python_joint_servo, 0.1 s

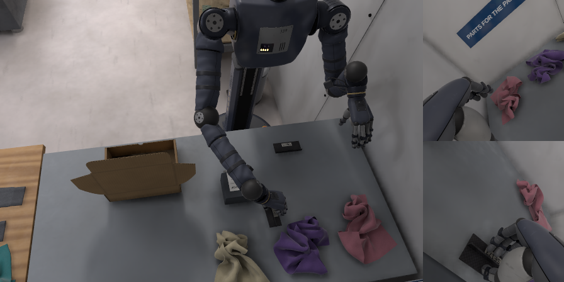R joints 51 13 -47 50 75 -66 -80, 631 -65 20, 17 0 -99, -4 100 -1, 21, tips 15 29 124, 21 64 125, 4 64 126, -13 65 121, -28 67 109. L joints 17 18 -6 141 11 -103 18, 470 220 253, 26 0 -97, -97 0 -26, 96, tips 15 12 123, 21 -106 124, 4 -106 125, -13 -107 122, -28 -104 102. Torso joints 798. Base. Camera 956 -385 1196, -48 10 -87, 15 99 3
right.servo_j([0.882, 0.222, -0.821, 0.879, 1.304, -1.152, -1.389])
right.gripper.move(0.021)
right.move_thumb(0.015, 0.029, 0.124)
right.move_index(0.021, 0.064, 0.125)
right.move_middle(0.004, 0.064, 0.126)
right.move_ring(-0.013, 0.065, 0.121)
right.move_little(-0.028, 0.067, 0.109)
left.servo_j([0.288, 0.309, -0.098, 2.465, 0.193, -1.803, 0.307])
left.gripper.move(0.096)
left.move_thumb(0.015, 0.012, 0.123)
left.move_index(0.021, -0.106, 0.124)
left.move_middle(0.004, -0.106, 0.125)
left.move_ring(-0.013, -0.107, 0.122)
left.move_little(-0.028, -0.104, 0.102)
torso.move(0.798)
base.move(0.000, 0.000, 0.000)

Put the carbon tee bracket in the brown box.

right.servo_j([0.881, 0.217, -0.821, 0.870, 1.304, -1.148, -1.394])
left.servo_j([0.288, 0.309, -0.098, 2.464, 0.193, -1.802, 0.307])
